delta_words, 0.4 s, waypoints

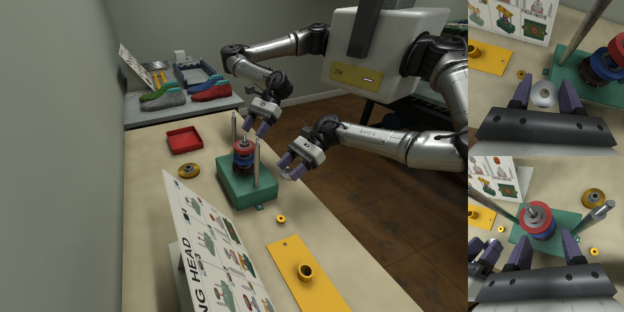R 51 379 649, -53 69 -50, -69 0 72, 52. L 148 441 515, -74 54 -39, -47 0 88, 47. Base. Camera 572, -2 60 80, 100 4 0

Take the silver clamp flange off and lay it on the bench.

R left 24 up 7 near 49 tipnear 7 cw 1 tipleft 8 L right 28 down 87 near 40 ccw 3 close 10 B500500500
